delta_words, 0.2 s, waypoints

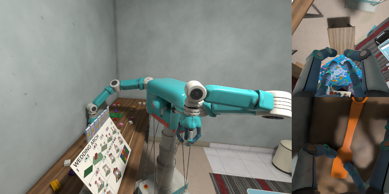R -454 709 1074, -1 100 -1, 85 0 -52, 22, tips 0 -18 110, 96 0 108, 0 18 110, -93 0 111. L 182 351 468, 0 100 0, 13 0 99, 23, tips 0 18 123, 18 0 123, 0 -18 123, -18 0 123. Base. Camera 710, 1 33 94, 100 -3 0

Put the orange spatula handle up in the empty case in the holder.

R right 8 down 2 away 4 ccw 1 open 1t500500501i501500500m500500501r498500498 L right 0 tipaway 0 close 1t500500500i500500500m500500500r500500500 B499500500
